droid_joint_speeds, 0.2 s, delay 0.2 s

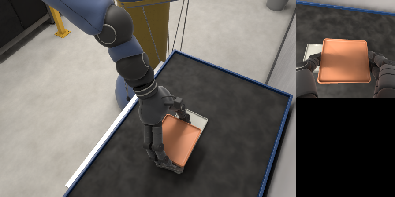R joints -57 143 44 106 -31 2 -156, 886 -159 54, 42 33 -85, 69 -72 6, 125, tips 0 -75 177, 15 71 179, -15 74 178. Torso joints 681. Camera 1174 -307 697, -57 14 -81, 25 97 -1

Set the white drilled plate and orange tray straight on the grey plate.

[-0.04, -0.01, -0.05, -0.14, 0.16, 0.30, -0.41, 0.28, 0.000, 0.000, 0.000, 0.000, 0.000, 0.000, 0.000, 0.000, 0.000, 0.000]
